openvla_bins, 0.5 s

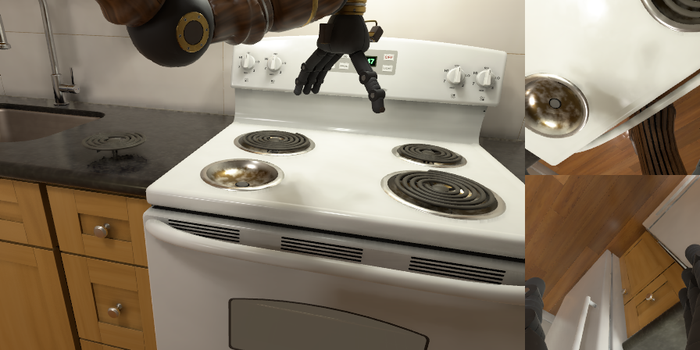R 501 47 176, -3 92 38, -53 -34 78, 126, tips 0 -75 145, 23 74 147, 0 74 147, -23 74 147. L 140 -137 654, -2 92 39, 53 34 -78, 126, tips 0 94 132, 23 -93 134, 0 -93 134, -23 -93 134. Camera 294, 3 -92 -38

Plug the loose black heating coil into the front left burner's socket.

128 128 128 128 128 128 255 128 128 128 128 128 128 128 128 128 128 128 128 53 124 151 131 130 124 255 128 128 128 128 128 128 128 128 128 128 128 128
